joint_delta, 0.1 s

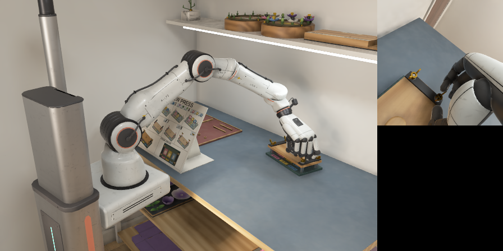R joints 19 52 68 -66 74 84, 700 -362 67, 0 -4 -100, -19 -98 4, 21, tips 24 37 154, 24 96 157, 9 62 105, -14 57 94, -30 55 85. Torso joints 533. Base. Camera -638 -951 799, 68 62 -38, 67 -74 -1

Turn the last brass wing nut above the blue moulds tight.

R502489520500493509502t500499500i499503501m500500500l500500500 B500500500
